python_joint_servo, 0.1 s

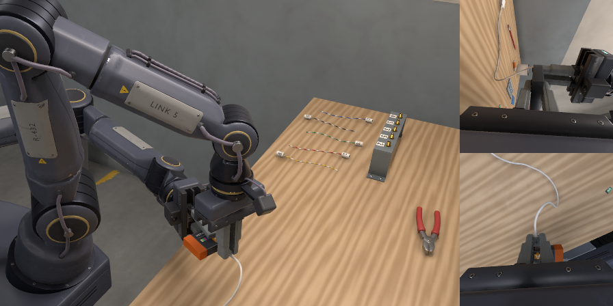R joints 44 -17 -19 117 -17 61 -122, 138 -484 136, 1 -1 -100, -91 42 -1, 10. L joints -27 99 62 75 23 25 -23, 158 -440 127, -59 -81 0, -1 0 100, 17. Torso joints 428. Camera -456 -742 689, 80 35 -49, 43 -90 5
right.servo_j([0.760, -0.302, -0.338, 2.041, -0.291, 1.070, -2.133])
right.gripper.move(0.010)
left.servo_j([-0.470, 1.733, 1.088, 1.303, 0.406, 0.440, -0.403])
left.gripper.move(0.017)
torso.move(0.428)

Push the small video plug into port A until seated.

right.servo_j([0.757, -0.303, -0.334, 2.047, -0.285, 1.076, -2.130])
right.gripper.move(0.000)
left.servo_j([-0.476, 1.736, 1.091, 1.298, 0.407, 0.437, -0.404])
left.gripper.move(0.000)
